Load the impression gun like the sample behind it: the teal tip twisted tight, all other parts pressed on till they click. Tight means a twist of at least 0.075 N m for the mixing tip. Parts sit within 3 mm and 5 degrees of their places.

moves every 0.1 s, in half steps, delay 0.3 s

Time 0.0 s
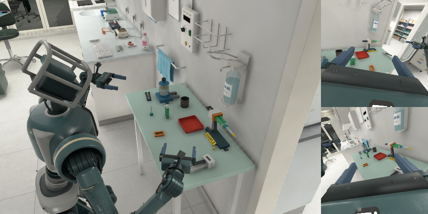C534 R519688451517506598599502483110e457737386 L444675567596506474474500403110e364736555

hold
B502501495
B507505482
B514509464
B521513449
B526515439
B527516434
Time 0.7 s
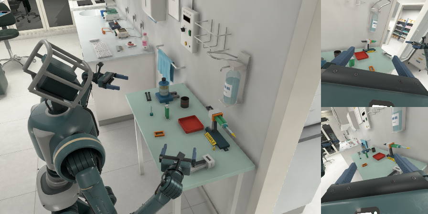C534 R520688448520506598598502479110e456737386 L449675567595506471470500404110e366736557

B526515436
B523514443
B519511455
B512507471
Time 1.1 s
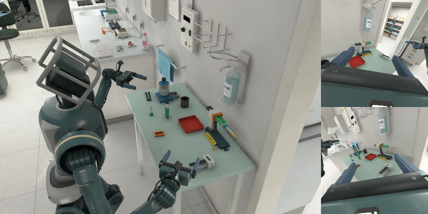C534 R523688435538506592592502462110e449737386 L475675565588506454454500411110e390736569

hold
hold
hold
hold
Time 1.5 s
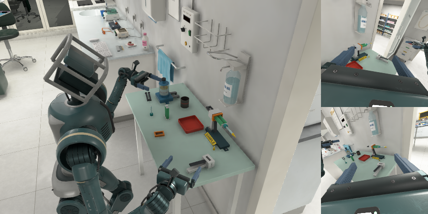C534 R524688427548506587587502451110e444737387 L491675561582506443443500418110e410736576

hold
hold
hold
R500506500 L500506500
